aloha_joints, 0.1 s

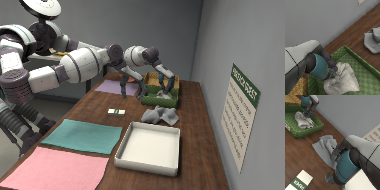R joints 108 58 -60 108 68 -74 28, 791 -261 931, 0 -1 -100, 95 31 0, 49, tips 21 23 153, 30 93 154, 6 93 154. L joints 106 26 -60 81 45 -75 37, 957 57 877, 6 -2 -100, -98 18 -6, 0, tips 18 -51 153, 32 -61 154, 5 -63 155. Torso joints 291. Base. Camera 982 -1565 1402, -10 94 -33, 99 13 9
[1.857, 0.452, -1.041, 1.419, 0.781, -1.302, 0.645, 0.00, 0.018, -0.051, 0.153, 0.032, -0.061, 0.154, 0.005, -0.063, 0.155, 1.886, 1.010, -1.055, 1.878, 1.181, -1.292, 0.496, 0.42, 0.021, 0.023, 0.153, 0.030, 0.093, 0.154, 0.006, 0.093, 0.154, 0.291, 0.000, 0.000, 0.000]

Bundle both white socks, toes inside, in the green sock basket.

[1.876, 0.441, -1.037, 1.398, 0.822, -1.351, 0.625, 0.00, 0.025, -0.084, 0.139, 0.028, -0.041, 0.144, 0.007, -0.051, 0.149, 1.887, 1.010, -1.055, 1.878, 1.181, -1.292, 0.496, 0.42, 0.022, 0.023, 0.153, 0.030, 0.093, 0.154, 0.006, 0.093, 0.155, 0.291, 0.000, 0.000, 0.000]
